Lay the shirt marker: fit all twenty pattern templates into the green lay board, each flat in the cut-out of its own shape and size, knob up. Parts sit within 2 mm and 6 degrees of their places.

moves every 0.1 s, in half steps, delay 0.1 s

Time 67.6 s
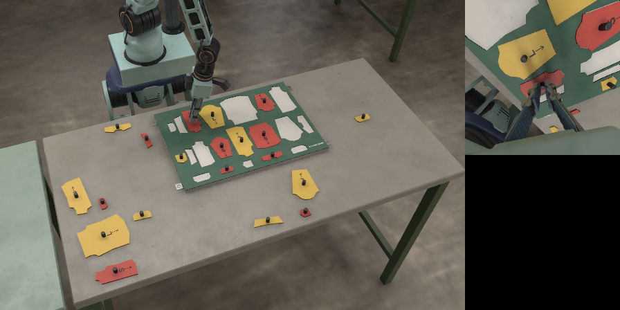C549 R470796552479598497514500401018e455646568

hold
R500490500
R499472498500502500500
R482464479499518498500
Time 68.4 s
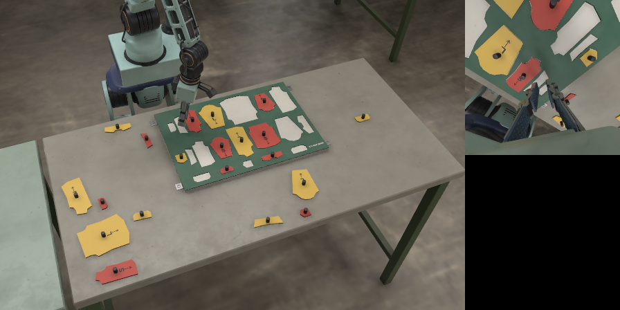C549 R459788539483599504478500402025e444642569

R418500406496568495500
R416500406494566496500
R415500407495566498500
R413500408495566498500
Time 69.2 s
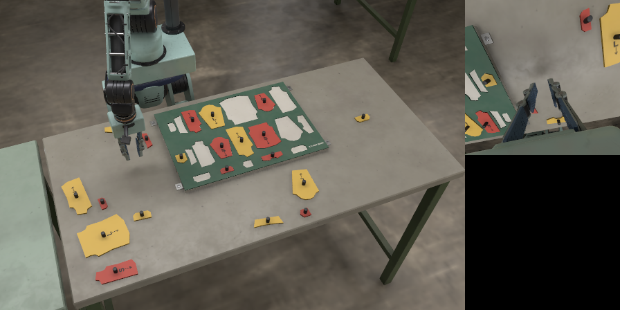C549 R421788500497600508405500468030e428649550

R408500418494564500500
R403500417494566500500
R405502421492566503500
R408504430492564503500
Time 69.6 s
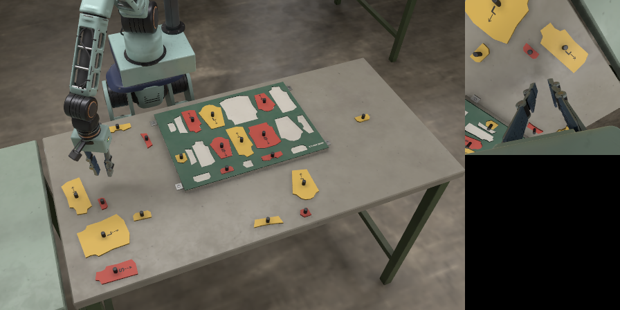C549 R400788483501600505401500517030e421657541

R418508440492558503500
R434514455494544502500
R458520470495530504500
R478516484497516503500
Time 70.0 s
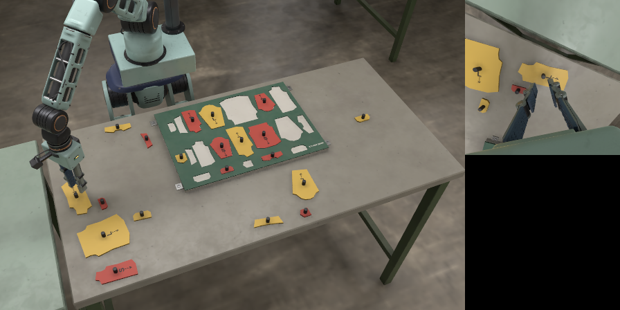C549 R384791471501600501415500553030e415665532

hold
R497502499
hold
R502500499500500500500
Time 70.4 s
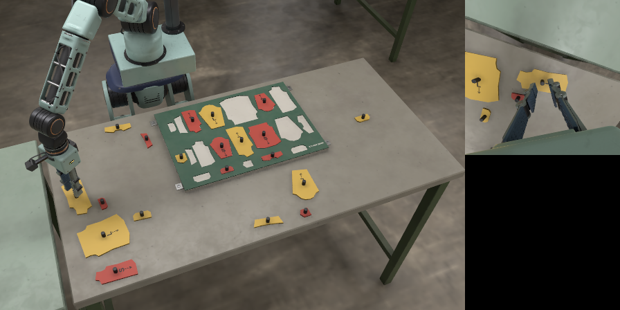C549 R382792470500600500418500557030e414667531

hold
hold
R501510502
R501522502
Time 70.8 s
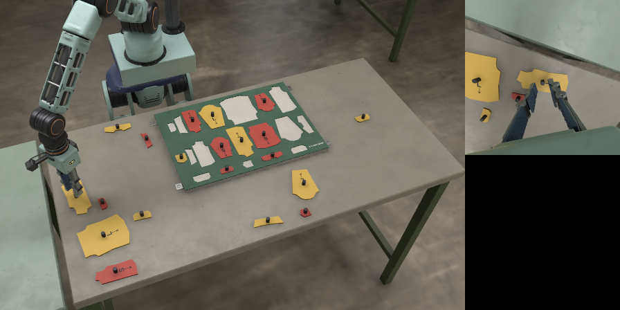C549 R382792470499600500418500557030e414667530

R500528500
R500524500
R500518500
R500512500500500500470
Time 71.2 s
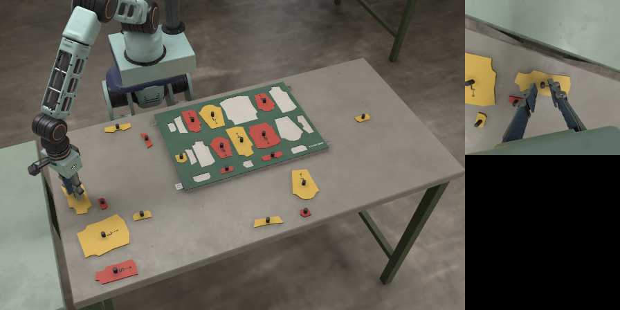C549 R382798470500600500418500557030e414670529

hold
hold
hold
hold
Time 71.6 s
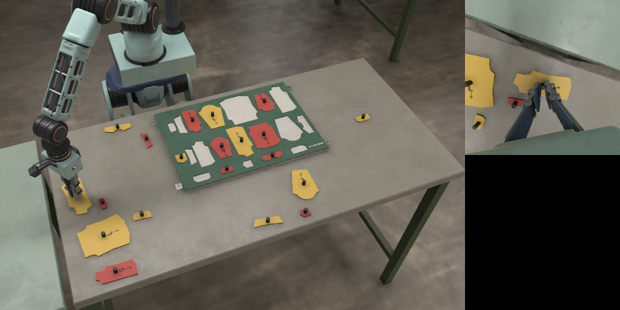C549 R382799470500600500418500557011e413671528

R500500500
R500496500
R503480501
R508460504500496500500
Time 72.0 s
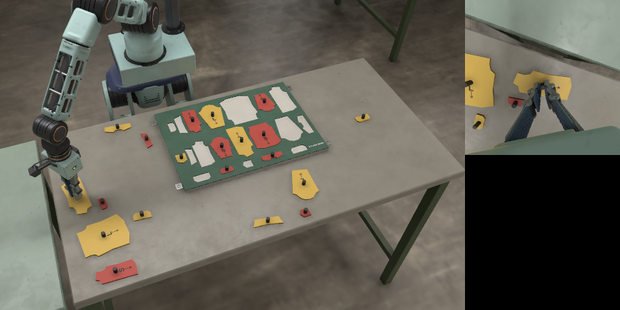C549 R382798470500600500418500557011e414670528

R534446524500482500500
R565444545500468500500
R588462563500456500500
R600484569502448499500
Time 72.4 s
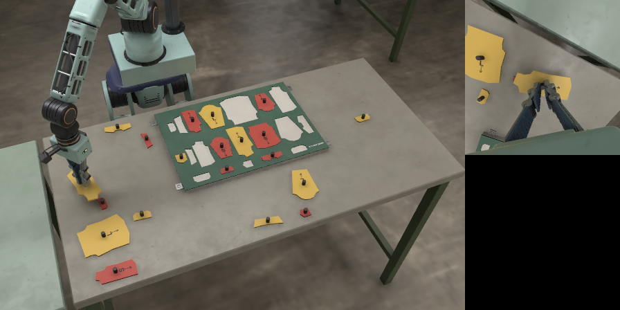C549 R392787477499600499409500542011e418661536

R603496572502446499500
R604498574502446499500
R605500576502446499500
R604500574502446499500
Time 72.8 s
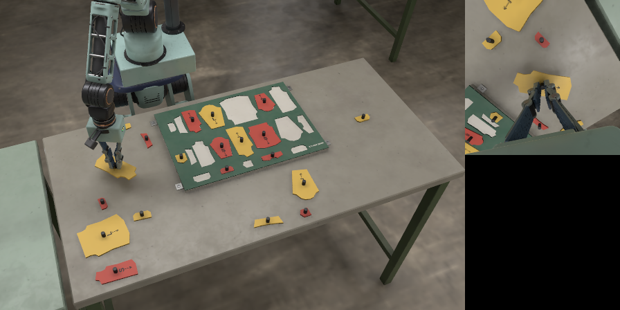C549 R415786492499600499400499502011e425651548

R603500572502446499500
R606500573502446499500
R603498572502446499500
R606498573502444499500
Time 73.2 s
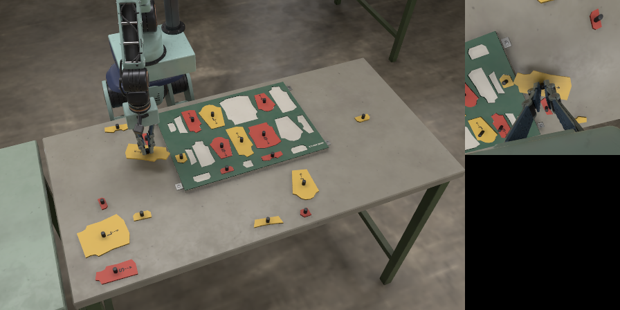C549 R438786508499600499407499462011e432645558

R603500572502446499500
R604502574502446499500
R604500574501446497500
R604498574501446497500
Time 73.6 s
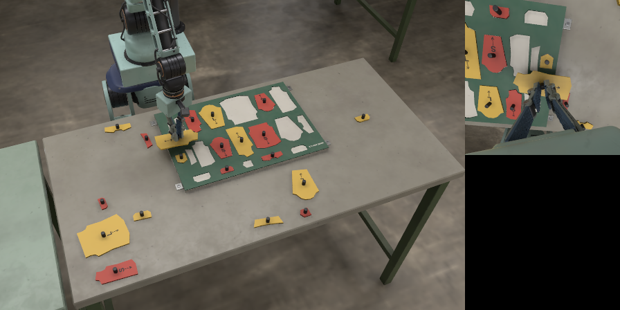C549 R461786523499600499431499428011e438643565

R606500573502446499500
R606500573502448499500
R606500573501446497500
R606500573501446497500
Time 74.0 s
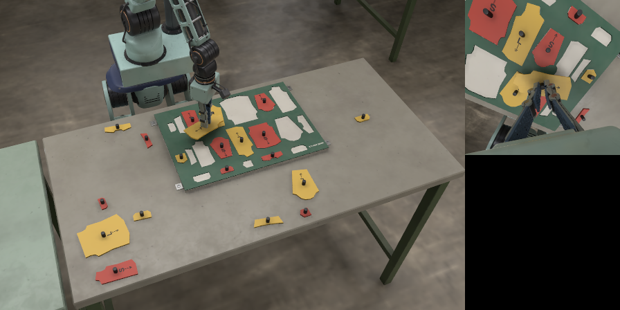C549 R484786539499600499465499406011e446643569

R606500573502446499500
R606500573502446499500
R606500573501446497500
R607500575501446497500
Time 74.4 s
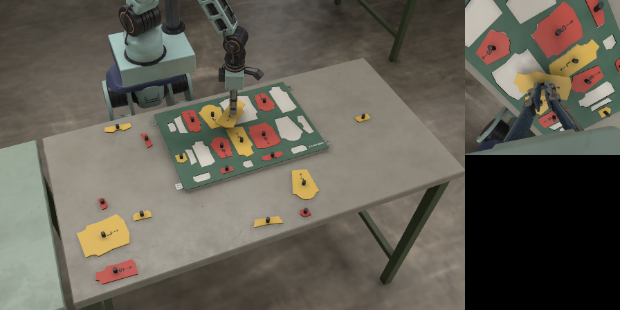C549 R507786555499600499505500400011e456646570

R606500573502446499500
R606502573500444500500
R604502574499446498500
R601504571501448497500
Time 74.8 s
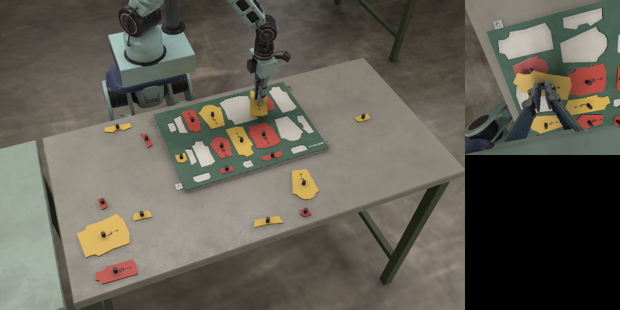C549 R531787570499600499545500411011e469652570

R592512563501452497500
R575522552501462497500
R549528536501474497500
R523528517501488497500
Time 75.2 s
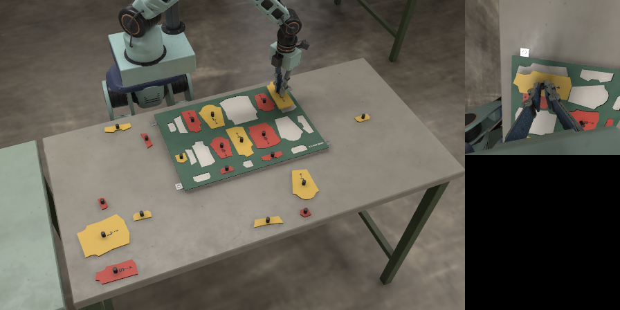C549 R549790583499600500572500430011e483662571

R508518504499496498500
hold
R500500500
hold
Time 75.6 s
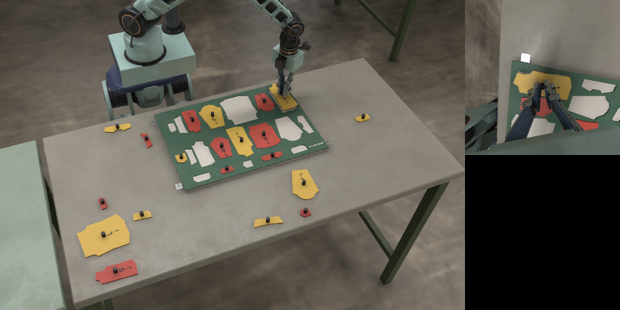C549 R551793584500600499574499433011e487665571

hold
R498504501
R498508501
R500510500
R499508498
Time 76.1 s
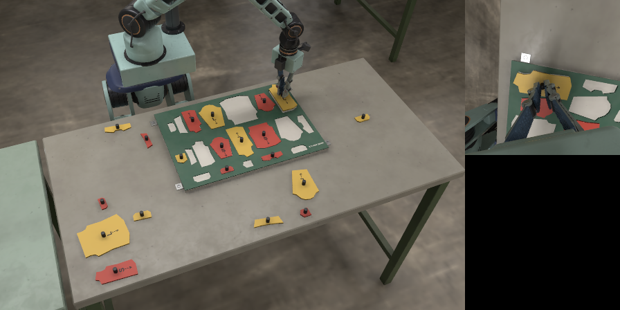C549 R551794584500600499574499433011e487665571

R499508498
R500508500
R500506500
R500502500
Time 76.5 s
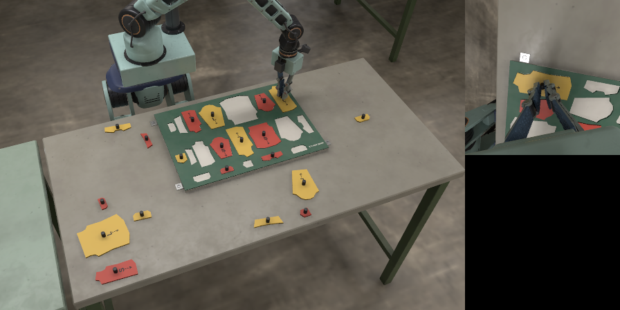C549 R551796584500600499574499433011e488666571

hold
hold
R500502500500500500510
R500502500500500500509
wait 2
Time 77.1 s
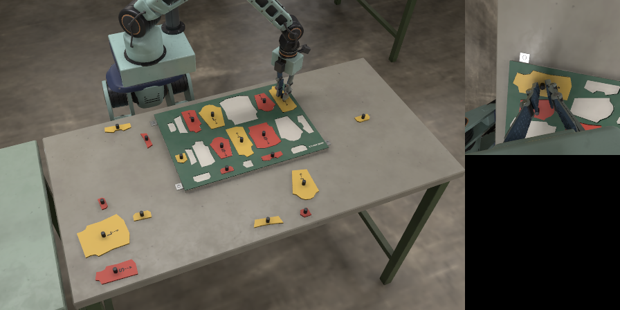C549 R551796584500600499574500433020e488667571

R500488500
R499470498
R480462479500510500500
R450470448500522500500
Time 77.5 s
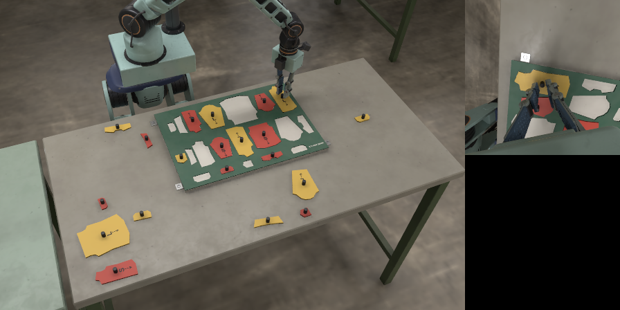C549 R551792584500600499573499432020e487665571

R428482421500532500510
R418492410500538500500
R416498406500540500500
R415500407501538502500
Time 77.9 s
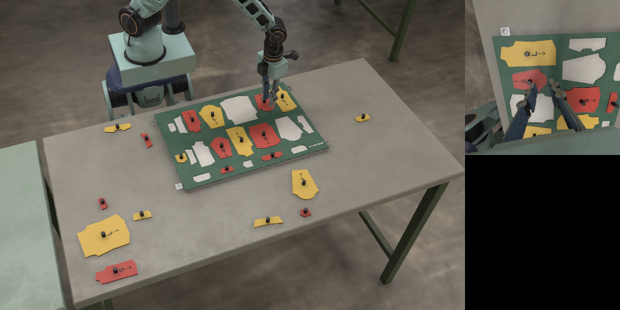C549 R535789567501600499554499416030e475656568

R414500405501540502500
R414500405500540500500
R415500409500538500500
R413500408501540502500
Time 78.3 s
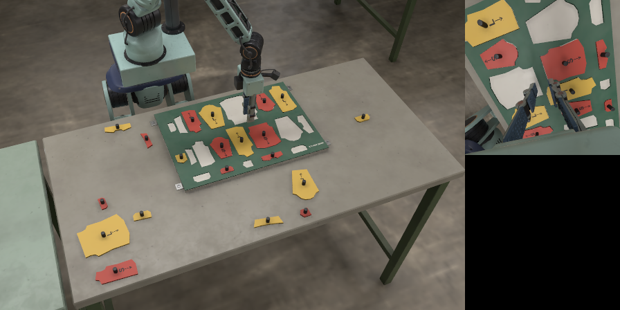C549 R516789547501600500527499404030e463651563

R414500405499540503500
R416500406499538503500
R415500409500538500500
R414500405500540500500
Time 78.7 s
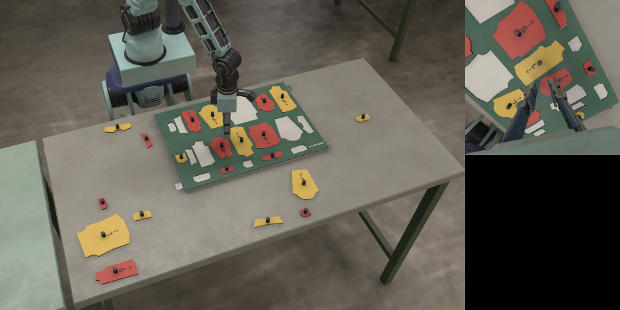C549 R497789527500600500498500400030e453650558

R414500405498540501500
R415500407499538503500
R415500407499538503500
R415502407498538501500
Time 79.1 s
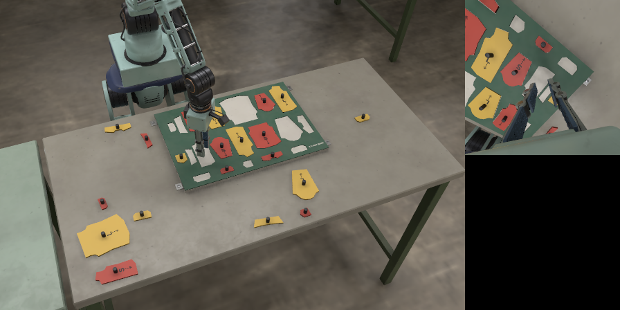C549 R477789507500600500469500405030e444651552

R415500407498540501500
R415500407500540500500
R416500406500540500500
R414502405498540501500
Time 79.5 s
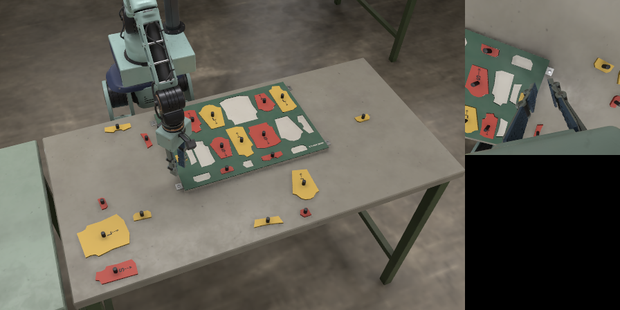C549 R458789487500600500442500419030e437654544

R414500405498540501500
R414500405498540501500
R415500407498538501500
R415500409498538501500
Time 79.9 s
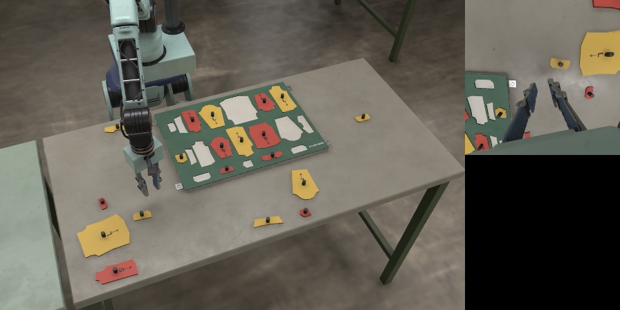C549 R439789467500600500420500440030e431662535

R415500407498538501500
R415502407498540501500
R421506413498536501500
R431508423498532501500
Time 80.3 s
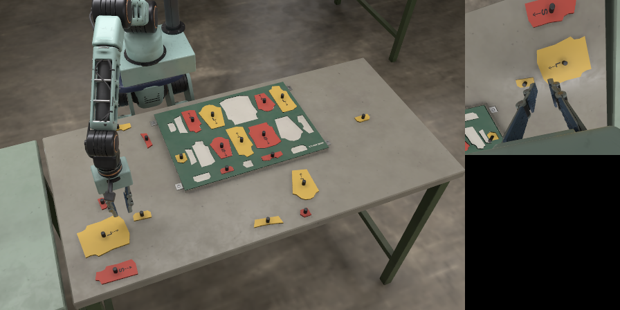C549 R420789447500600500406500465030e424674524

R445512441498526501500
R465516459498516501500
R479514478498508501500
hold
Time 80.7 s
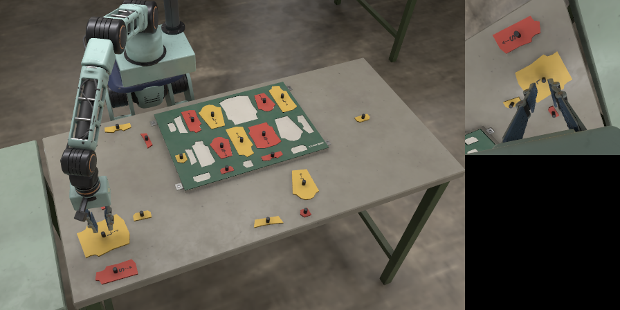C549 R410792436500600501402500481030e420688517

hold
hold
hold
R500510500
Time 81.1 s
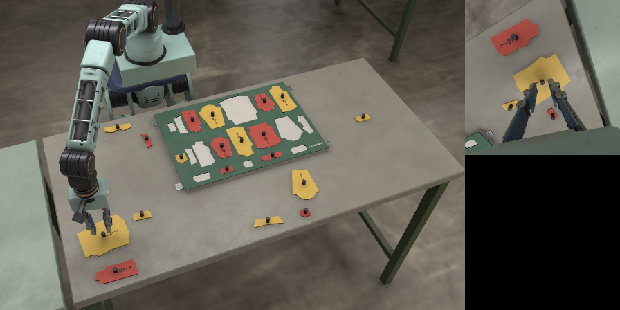C549 R409792435500600500402500482030e419689516

R502520499
R502528499
R502526499
R500518500
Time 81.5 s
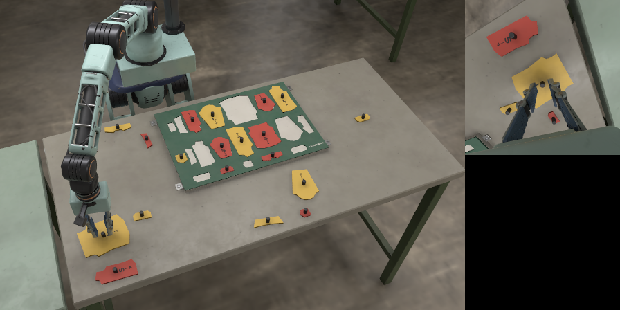C549 R409797435500600500402500482030e419691515

R500512500500500500470
hold
hold
hold
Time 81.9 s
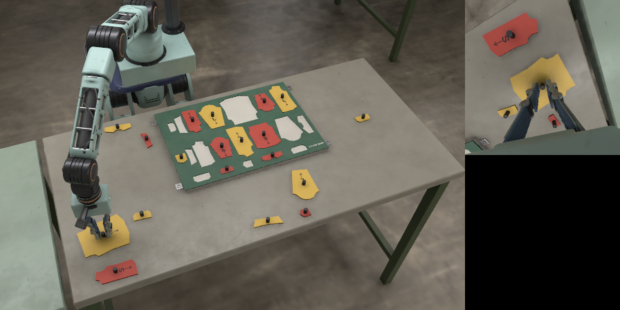C549 R409799435500600500402500482013e419692514

hold
hold
R500496500
R500478500
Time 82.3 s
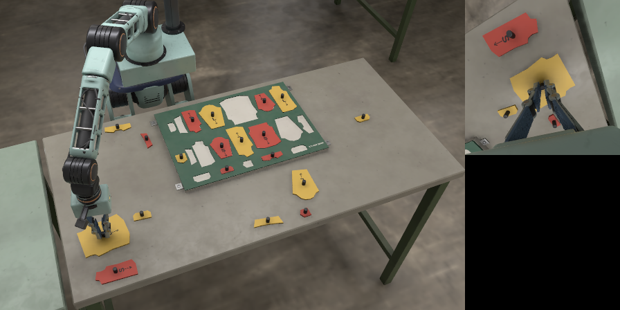C549 R409799435500600500402500482011e419692514

R505456507500498500500
R525444536500490500500
R552444569500480500500
R570462592500472500500
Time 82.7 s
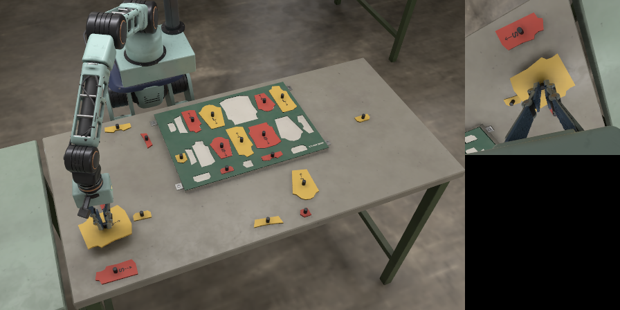C549 R413790440500600499403500477011e420685518

R576482603503468501500
R578496608503466501500
R577500606502466499500
R580500608502466499500
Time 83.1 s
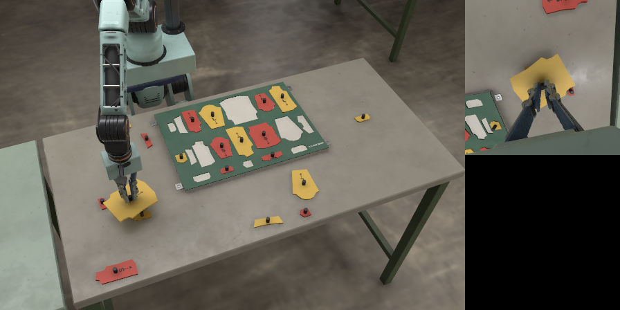C549 R430786462499600499411499454011e427665531

R580500608502468499500
R577500606502468499500
R577500606502468499500
R577498605503468501500
